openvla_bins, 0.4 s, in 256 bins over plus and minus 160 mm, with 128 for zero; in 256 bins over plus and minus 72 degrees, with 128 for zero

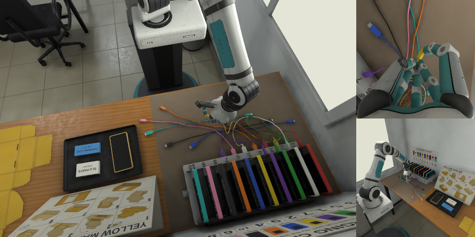R 149 0 767, -17 32 93, 84 -44 30, 0, tips 0 -7 147, 38 -13 147, 8 1 150, -1 7 150, -8 -1 151. Base. Camera 1599, -2 -39 -92

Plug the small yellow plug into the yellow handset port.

131 122 114 121 112 105 6 128 128 128 128 128 128 128 128 128 128 128 128 128 128 128 128 128 128
